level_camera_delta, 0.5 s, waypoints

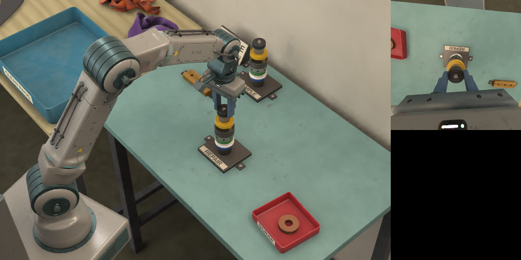R 32 1270 1268, 1 100 0, -75 1 66, 36. Camera 1455, -3 73 68, 100 4 0

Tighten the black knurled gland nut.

R500501499501630501490
